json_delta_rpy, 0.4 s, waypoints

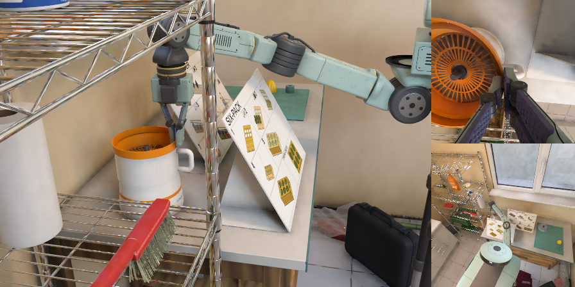R 707 430 190, 0 0 -100, -97 -26 0, 2. Base. Camera 234 1288 602, 37 -84 -40, -92 -39 -3

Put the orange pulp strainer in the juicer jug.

{"arm": {"position": {"x": 0.6, "y": -0.5, "z": 0.0}, "rotation": {"roll": 0.0, "pitch": -0.1, "yaw": 0.0}, "grip": 0.13}, "base": {"forward": 0.2, "left": -0.4, "turn_left": 0.0}}
